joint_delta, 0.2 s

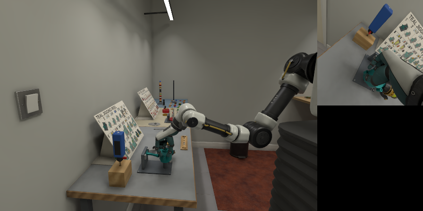R joints 28 1 85 -9 -77 14, 586 -262 901, 0 0 -100, 97 -26 0, 8, tips 15 30 124, 15 62 125, 7 44 73, -10 40 65, -21 39 59. Torso joints 390. Base. Camera 699 507 1300, -12 -97 -21, -99 12 -2

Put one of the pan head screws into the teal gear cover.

R496500491500513502504t499498501i499504501m500500501r500500501l500500501 B500500500
